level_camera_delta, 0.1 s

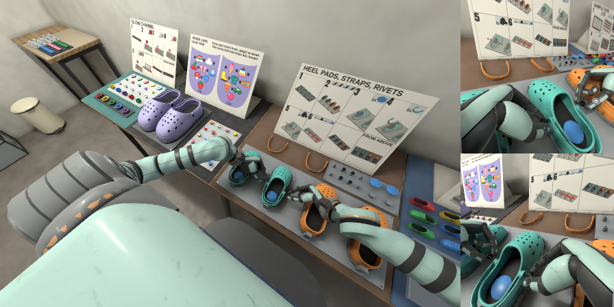R 184 551 192, -78 60 17, 41 29 87, 2, tips 14 28 105, 13 49 106, 6 37 57. L 93 549 253, 43 59 -68, -67 -30 -68, 2, tips 13 -29 104, 13 -50 105, 6 -37 55. Base. Camera 595, -4 83 56, 100 4 0

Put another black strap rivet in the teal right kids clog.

R498504501500500500498t501506498i501494498m500500499 L501505499500501500498t501494498i501505499m500500500 B500500500
